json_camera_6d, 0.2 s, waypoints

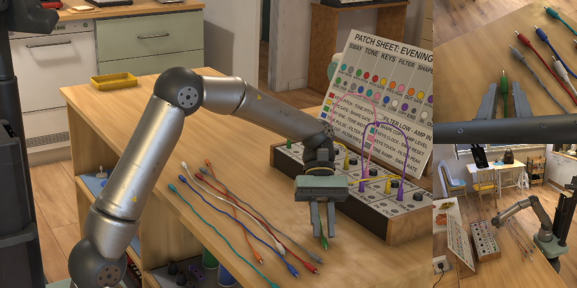R 228 187 1241, 0 93 -38, -100 -1 0, 21. Base. Camera 677, 0 -92 -39
{"arm": {"position": [0.228, 0.187, 1.241], "rotation": [0.006, -0.379, -0.925, -1.000, -0.007, -0.004], "gripper": 0.021}, "base": [0.000, 0.000, 0.000]}

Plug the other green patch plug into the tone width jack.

{"arm": {"position": [0.229, 0.197, 1.241], "rotation": [0.006, -0.378, -0.926, -1.000, -0.006, -0.004], "gripper": 0.021}, "base": [0.000, 0.000, 0.000]}
